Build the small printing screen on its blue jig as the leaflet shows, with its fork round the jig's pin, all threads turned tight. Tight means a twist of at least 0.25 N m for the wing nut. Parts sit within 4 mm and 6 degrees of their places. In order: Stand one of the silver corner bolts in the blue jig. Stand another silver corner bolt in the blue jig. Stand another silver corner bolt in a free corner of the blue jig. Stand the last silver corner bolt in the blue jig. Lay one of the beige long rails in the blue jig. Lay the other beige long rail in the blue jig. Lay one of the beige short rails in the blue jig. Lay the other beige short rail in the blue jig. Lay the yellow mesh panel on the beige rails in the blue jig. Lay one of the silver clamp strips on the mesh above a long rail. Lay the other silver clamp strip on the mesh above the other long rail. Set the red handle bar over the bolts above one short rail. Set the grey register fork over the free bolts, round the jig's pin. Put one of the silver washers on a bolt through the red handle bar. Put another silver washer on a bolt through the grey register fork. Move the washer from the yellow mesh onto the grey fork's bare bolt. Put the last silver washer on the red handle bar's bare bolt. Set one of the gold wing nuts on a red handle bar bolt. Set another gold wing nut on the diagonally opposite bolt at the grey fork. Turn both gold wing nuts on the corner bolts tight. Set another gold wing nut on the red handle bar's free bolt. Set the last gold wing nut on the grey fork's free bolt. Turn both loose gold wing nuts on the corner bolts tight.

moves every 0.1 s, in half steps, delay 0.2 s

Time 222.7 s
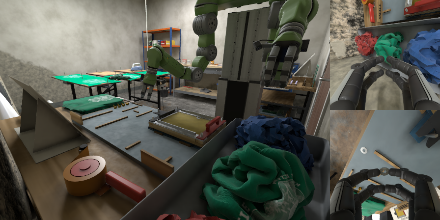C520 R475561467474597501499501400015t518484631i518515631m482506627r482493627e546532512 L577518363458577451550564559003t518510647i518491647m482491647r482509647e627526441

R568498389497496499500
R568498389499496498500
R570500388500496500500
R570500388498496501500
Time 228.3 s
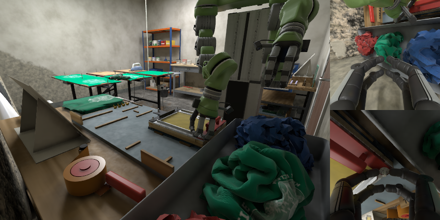C520 R529571381474597498508500400020t518481631i518517631m482508628r482491628e554513460 L578518362458577451549564559003t518510647i518491647m482491647r482509647e626527440

Rt500493501i500506499m500511502r500490502
Rt500495501i500502499m500508501
Ri500499500m500504501r500496501
Rt500499500i500499500
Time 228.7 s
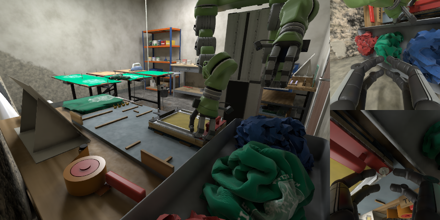C520 R529571381474597498508500400034t518474631i518524631m482520630r482480630e554513460 L578518362458577451549564559003t518510647i518491647m482491647r482509647e626527440

R499498503t500499499m500502501r500498501
R500484504t500500499
R497470508t500502499
R487472529499504498500t500503500m500501500r500499500
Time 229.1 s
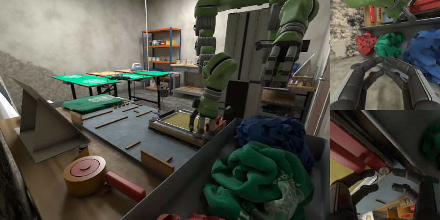C520 R529570381474597498508500400034t518473630i518523631m482523631r482477631e554513460 L578518362458577451549564559003t518510647i518491647m482491647r482509647e626527440

R475482554498510496500t500503500
R461492584499516494500
R447496606499522494500
R442500618499524494500
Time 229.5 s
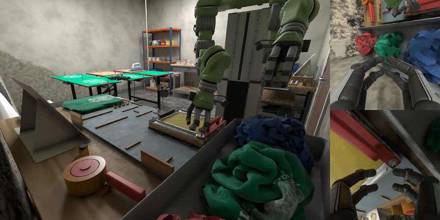C520 R525566392477597498501499400031t518476630i518523631m482524631r482477631e552520468 L578518362458577451549564559003t518510647i518491647m482491647r482509647e626527440

R443500621498524492500
R443500621498524492500
R443500621501526493500
R443500619501526493500
